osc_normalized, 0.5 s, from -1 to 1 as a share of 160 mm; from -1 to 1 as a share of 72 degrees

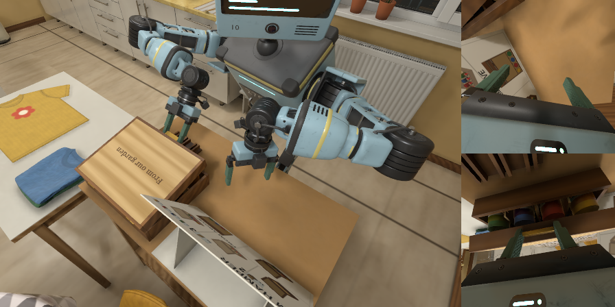R 499 -90 135, 62 6 -78, -12 99 -1, 60. L 467 226 163, 17 1 -99, -86 49 -14, 110. Base. Camera 821 491 757, -48 -46 -75, -70 71 2

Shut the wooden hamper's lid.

[-0.036, -0.005, -0.214, -0.003, 0.031, 0.001, 0.02, 0.000, 0.000, 0.000, 0.000, 0.000, 0.000, -0.99, 0.000, 0.000, 0.000]
